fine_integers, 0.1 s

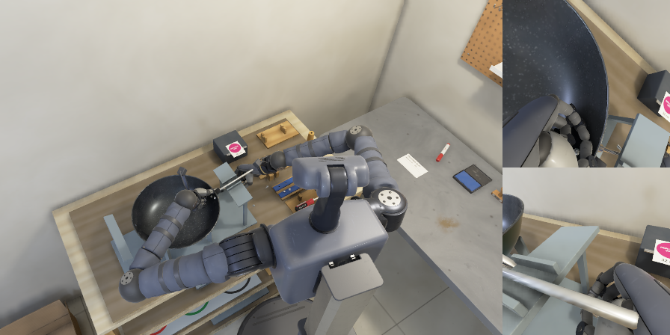R 525 90 101, -30 55 -78, 92 39 -8, 0, tips 18 40 105, 19 54 108, 7 45 63, -11 43 56, -22 42 51. L 484 207 178, 28 -84 -46, -47 -54 70, 0, tips 18 -38 105, 20 -54 107, 6 -44 68, -10 -42 59, -22 -41 53. Base. Camera -417 386 1478, 58 -22 -78, -33 -94 2
52504,8985,10134,-14171,-20710,-4088,0,1768,3968,10548,1890,5383,10770,688,4494,6290,-1053,4312,5625,-2208,4202,5122,48440,20718,17769,20732,-3576,6021,0,1772,-3821,10523,1960,-5429,10699,629,-4425,6750,-1000,-4155,5908,-2175,-4066,5340,0,0,0

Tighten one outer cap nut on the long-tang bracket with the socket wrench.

52587,9039,10285,-14619,-20929,-5210,0,2261,6574,8449,2685,2489,7873,687,4491,6288,-985,4252,5577,-2167,4206,5124,48376,20613,17820,20779,-2685,5496,382,1775,-3334,10618,1896,-6043,10767,660,-4337,7409,-998,-4090,6278,-2161,-4010,5660,-2,3,3
